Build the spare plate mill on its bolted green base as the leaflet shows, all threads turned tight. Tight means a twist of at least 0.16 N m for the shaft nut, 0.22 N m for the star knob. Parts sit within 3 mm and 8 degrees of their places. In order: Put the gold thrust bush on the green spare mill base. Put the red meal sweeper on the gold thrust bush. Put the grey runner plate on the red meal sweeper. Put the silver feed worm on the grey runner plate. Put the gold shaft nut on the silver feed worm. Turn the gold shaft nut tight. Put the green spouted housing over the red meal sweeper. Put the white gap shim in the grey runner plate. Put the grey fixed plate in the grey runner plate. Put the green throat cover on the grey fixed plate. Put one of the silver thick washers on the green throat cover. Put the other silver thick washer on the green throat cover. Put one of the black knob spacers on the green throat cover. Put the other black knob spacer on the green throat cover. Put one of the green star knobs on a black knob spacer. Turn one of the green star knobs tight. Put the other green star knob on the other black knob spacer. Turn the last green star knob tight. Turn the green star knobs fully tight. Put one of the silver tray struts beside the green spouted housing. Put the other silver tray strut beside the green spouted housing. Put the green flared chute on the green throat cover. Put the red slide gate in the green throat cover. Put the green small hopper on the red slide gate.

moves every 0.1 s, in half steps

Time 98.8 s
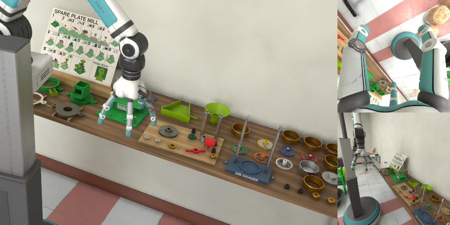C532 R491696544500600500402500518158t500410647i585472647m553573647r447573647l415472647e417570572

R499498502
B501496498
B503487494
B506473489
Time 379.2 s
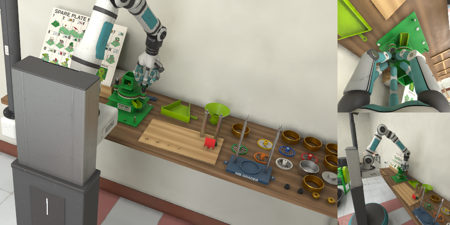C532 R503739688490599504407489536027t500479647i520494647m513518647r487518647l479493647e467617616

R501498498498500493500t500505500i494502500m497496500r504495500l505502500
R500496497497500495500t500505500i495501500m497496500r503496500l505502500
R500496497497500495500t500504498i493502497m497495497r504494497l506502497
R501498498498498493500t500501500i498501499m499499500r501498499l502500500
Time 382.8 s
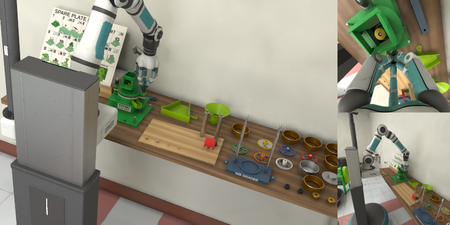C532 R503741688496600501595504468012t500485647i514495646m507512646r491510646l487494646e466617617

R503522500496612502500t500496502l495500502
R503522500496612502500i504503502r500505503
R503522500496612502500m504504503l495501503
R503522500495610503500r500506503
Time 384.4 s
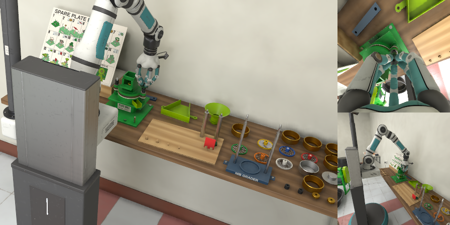C532 R503741688495600501470500404018t500484647i517496647m512514649r491513647l485495646e466617617

R501500498504450498500t500501500i497499500m496497498
R501498498504412498500i497500499l501500500
R501498498504396498500m497497498
R500500497504394498500m498497498
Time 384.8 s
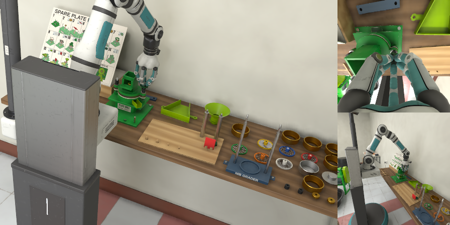C532 R503741688496600501532503405014t500485647i515496647m509512647r491512647l486495646e466617617

R500500497504396498500
R500498497506396500500
R501498498506394500500
R501498498504394498500m501500500
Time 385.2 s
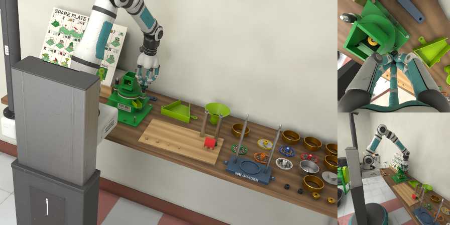C532 R503741688496600502589505454014t500485647i514496646m508512646r491512647l486495646e466617616

R501498498504394498500
R500500497504394498500
R500500497504394498500
R500498497504394498500
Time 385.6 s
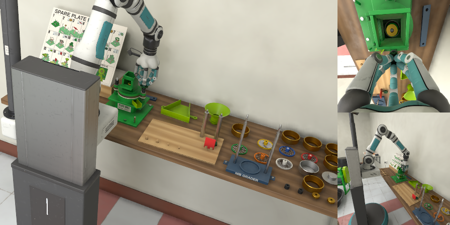C532 R503741688496600501595503530014t500485647i514496646m509512646r491512647l486495646e466617617

R500498497506394500500
R500498497506394500500
R501498498504396498500
R501498498504396498500
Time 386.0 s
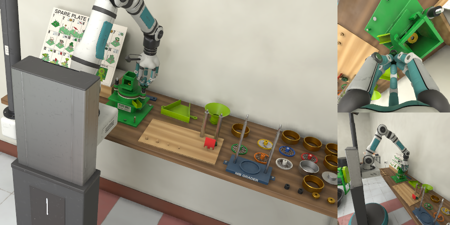C532 R503741688496600502547501588014t500485647i514496646m509512646r491512647l486495646e466617616

R500500497504394498500
R500500497504394498500
R500498497504394498500
R501498498506394500500
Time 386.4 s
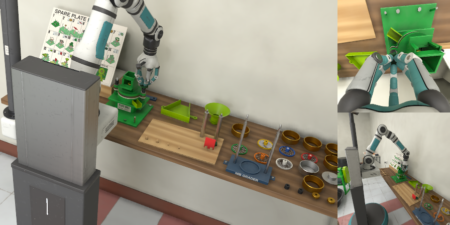C532 R503741688496600501472497596014t500485647i514496646m509512646r491512647l486495646e466617616

R501498498506394500500
R500498497505394497500
R500498497505394497500
R500498497504396498500
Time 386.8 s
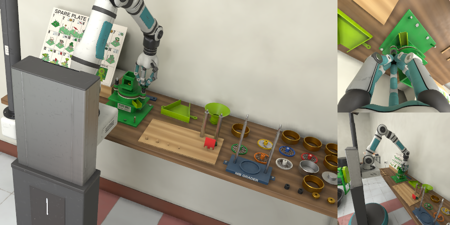C532 R503741688496600502413495548014t500485647i514496646m509512646r491512647l486495646e466617616

R501498498504396498500
R501498498504394498500
R500498497504394498500
R500500497506394500500
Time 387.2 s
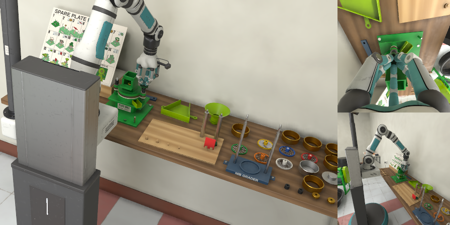C532 R503741688496600501404496473014t500485647i514496646m509512646r491512647l486495646e466617616

R500500497506394500500
R500502497504410498500
R500514497501450498500
R500520497500490500500
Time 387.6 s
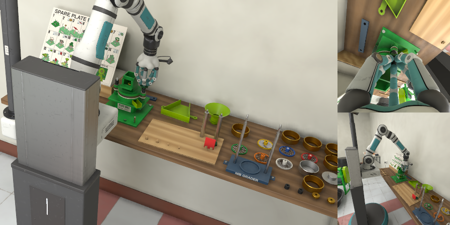C532 R504741688496600502429498430013t500486646i514497646m509512646r491512647l486495646e466617617

R500520497500514500500
R500522497499538502500t500498501
R498522496497572503500i500498501m499501501
R498522496495598503500
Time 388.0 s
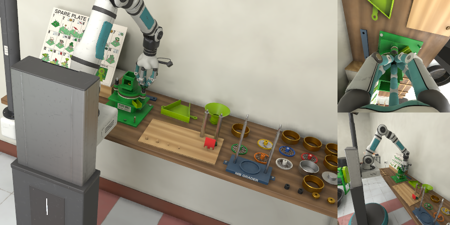C532 R504741688497600503409498460013t500487646i514497646m509512646r492513647l486495646e466617617

R500522497495610503500t500497501
R498522499495612503500
R498522499496612505500i501497502r499499500
R498522499496610505500t500497502
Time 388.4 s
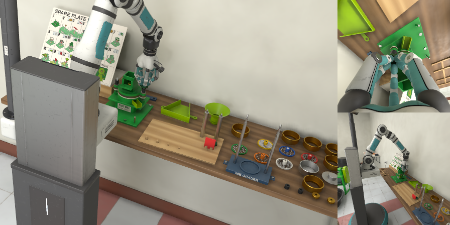C532 R504741688497600502407496537013t500486646i514496646m509511646r492512646l486496646e466617617

R498522499496610505500l500500501
R498522499495612503500t500496502m499502501r499499500
R498522499496612505500m499502501r499499500l499499501
R498522499496612505500t500496503
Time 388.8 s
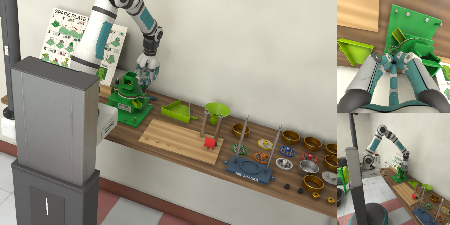C532 R504741688497600502462497592012t500486646i514494646m508512647r491511646l487496646e466617617

R500522497496612505500t500496503
R498522499496612505500
R498522499496612505500r499501501l498499502
R498522499495610503500i501501502
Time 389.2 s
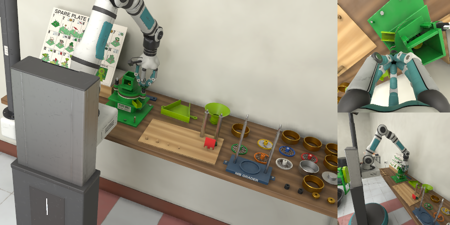C532 R504741688496600502540500592012t500486646i514494647m508511647r491511646l487496646e466617617

R500522500495610503500t500495503i501501501l498499502
R500524500496612502500m500503501
R500524500496612502500t500495502i502502501r499502501l497499502
R500524500496612502500
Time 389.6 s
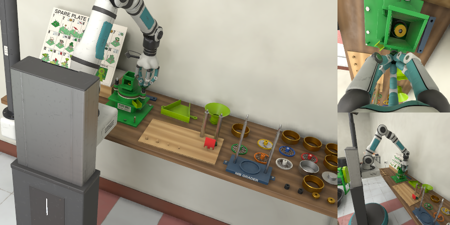C532 R503741688496600501593503536012t500485647i513493647m508511646r491511646l487495647e466617617

R500524500497612503500i502503501m501503501r499503501
R500524500496612502500t500496501i503504500
R500524500495612503500m502503501
R503524500495612503500t500497501i504504500r499503501l497499501
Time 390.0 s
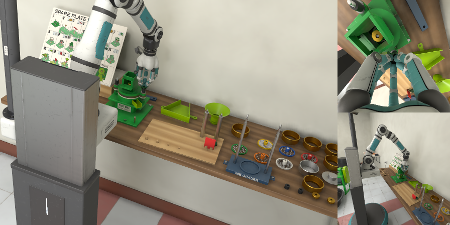C532 R503742688496600502591505458014t500483647i513495646m508511646r491511646l486496647e466617617

R503522500495612503500t500498501i503503501m502504502r499503502
R501522498496610502500i504503501r499504502
R501522498496610502500m503504502l497498502
R501522498495612503500t500499501r500504502
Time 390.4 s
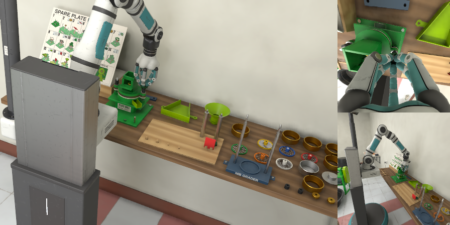C532 R503742688495600502534504406014t500484647i513496646m507512646r491512646l485496647e466617617

R503522497495612503500i504503502
R503522497493610502500m504503503l498498501
R503522497494580500500i505502502
R503520497497538500500
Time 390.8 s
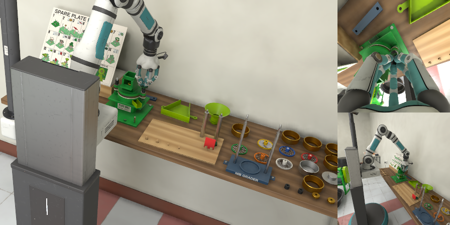C532 R503742689496600503471501404014t500485646i513497646m507513646r491512646l485495647e466617617

R501512496t500498501m505502503r501503502
R501500496i506501503
R501496496i505500503m505502503
Rt500500501i504499502
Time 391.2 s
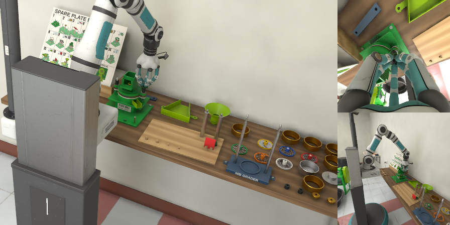C532 R503741689495600502469501405018t500483647i517498648m510513648r492515648l484494647e466617617

Rt500501499i502498501r500498499l501501499
Rt500502499m502501501l502501499
R503500497500500500500i500498500
R503500497500470500500i500498500m501500500l501501500
R501500498503428500500i499498500r500499499
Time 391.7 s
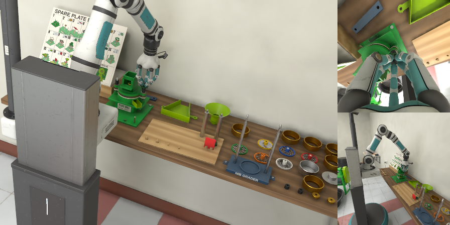C532 R504741688495600501484501401016t500485647i517496648m511514648r491513647l485495647e466617617

R500500497506402500500i498499499m500499500
R500500497507396498500i497500499
R500500497505394497500m498498499
R501498498504394498500m498499498
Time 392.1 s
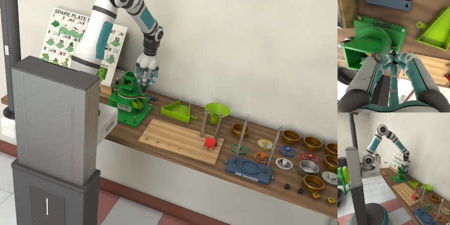C532 R503741688496600502557504418015t500485647i514495647m511514648r492512646l485495647e466617617

R500498500504394498500m497498498
R498498499506394500500
R500500497506394500500
R501498496506396500500
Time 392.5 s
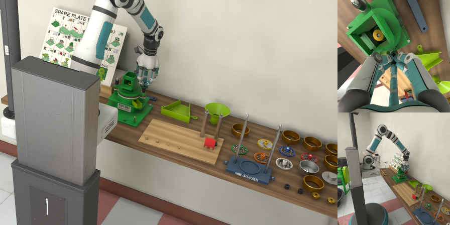C532 R503741688495600502598505481013t500485647i514496647m508512646r492512646l485495647e466617617

R500498497505396497500
R500498497505394497500
R501500498504394498500
R501500498504394498500
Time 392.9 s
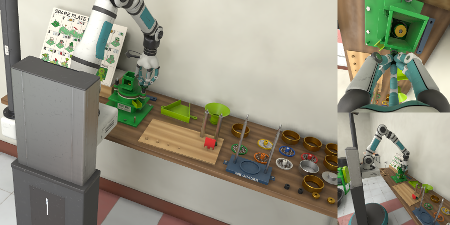C532 R503741688496600502583503555013t500485647i514496647m508512646r492512646l485495647e466617617

R501498498506394500500
R500498497506394500500
R500498497505394497500
R500500497505394497500
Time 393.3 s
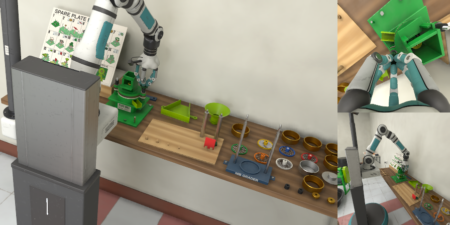C532 R503741688496600502520499598013t500485647i514496647m508512646r492512646l485495647e466617616

R501498498504394498500
R501498498504396498500
R500498497506396500500
R500498497506394500500
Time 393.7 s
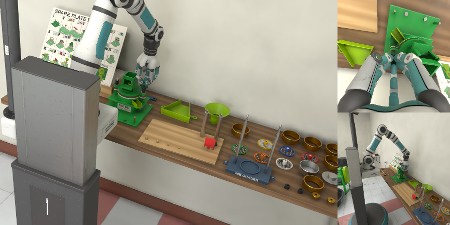C532 R503741688495600502446496584013t500485647i514496647m508512646r492512646l485495647e466617617

R501498498505394497500
R501500498505394497500
R500500497504394498500
R500498497504394498500
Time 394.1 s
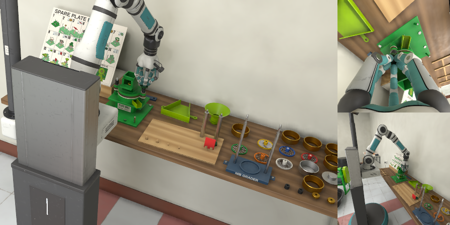C532 R504741688495600502403495522013t500485647i514496647m508512646r492512646l485495647e466617617

R500498497507394498500
R500498497507396498500
R500498497504396498500
R501498498504398498500
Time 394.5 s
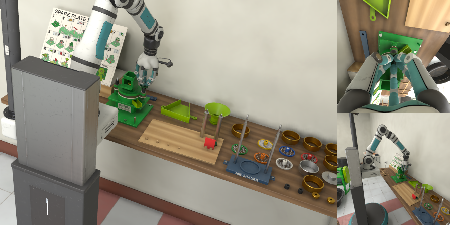C532 R503741688495600502415497448013t500485647i514496647m508512646r492512646l485495647e466617617

R501508498504428498500
R500520497
R500520497500504500500
R497522497499522502500i501499501m501500501
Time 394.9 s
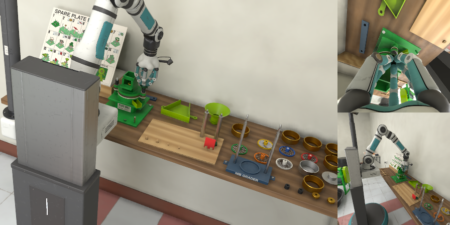C532 R504742689496600503426499433013t500486646i513496646m508512646r492512646l485496647e466617617

R497522497497554503500t500499501i502498501
R497522497495588503500l501499500
R498522496493606505500t500498501
R498524496493610505500m500501501
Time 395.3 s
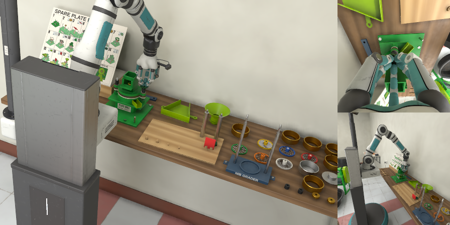C532 R504742688496600502401497489013t500486646i514496646m510511646r492512646l486497646e466617617

R498524496495612506500i502498502m500502501l500498500
R497522497495612506500t500497502m499502501
R497522497493612505500m499503501l500497501
R496522499493612505500t500496502l499497501
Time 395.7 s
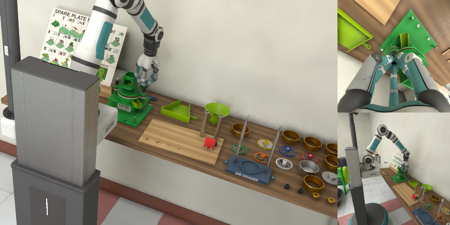C532 R504742688496600502423496563012t500487646i514495646m509511646r492512646l487496646e466617617

R496522499496612505500m499503501
R497522497496612505500t500496503i502499502m499502501
R497524497496610505500t500496503r499500501l498497502
R497524500496610505500i503500502
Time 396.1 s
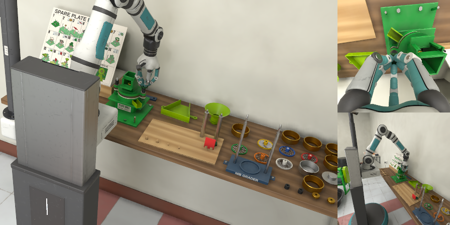C532 R504742688496600502491498600013t500486646i514494647m509512647r492512646l487495646e466617617

R497524500495612503500l497497502
R497524500495612503500t500495503i503501502
R499524502496612505500r498501501l496498502
R500524500496612505500i503502501r498502501
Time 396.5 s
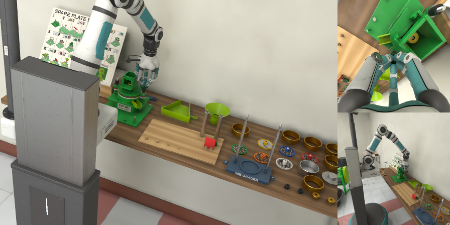C532 R503742688496600502565502576012t500485647i513493647m508511647r492510646l487494646e466617617

R500524500496612505500t500496502i503503501m501503501l496499502
R500524500496612502500i504503501
R500524500496612502500r498503502l495500502
R502524501495610503500i504504501r498504502
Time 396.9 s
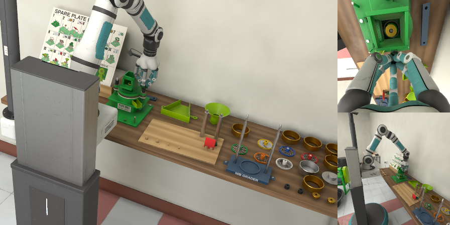C532 R503742688495600502600505506012t500485647i513494647m507511646r491510646l487494646e466617617

R502524501495610503500
R502524501493612502500m503504502l495501503
R503524500494612500500i505505501r499505502
R503524500496612502500r500505503l495502503
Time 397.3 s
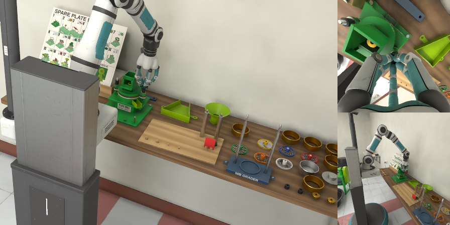C532 R503742688495600502574505433013t500485647i513494646m507512646r490511646l486494646e467617618

R504524498495612503500t500497501i506505502m505504503r500505503l495502502
R504524498493612502500r500505503
R503524497493610502500t500499500r499505503
R501524496495610503500t500502499m505504503r499505503
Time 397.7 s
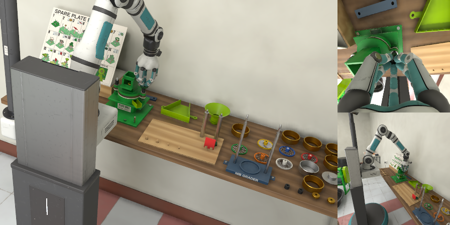C532 R503742689495600502504502400014t500482648i513496646m507511645r492512646l485498647e467617618

R501522496495598503500t500503499i506502503
R501522496496560502500m506505504r498505503l497497502
R501516496i507502503
R500506494i507502504l497496502
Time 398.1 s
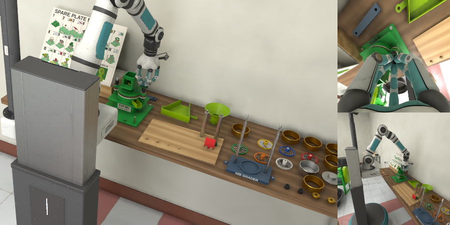C532 R504742689495600502469501405013t500485647i513497646m508512646r492513647l484498647e467617617

R500498494i507501504l498496502
R500498494i507500503l498496501
Rr499500500l500498500
Rr501497499l502501499
Ri503499501r501496498l503502498
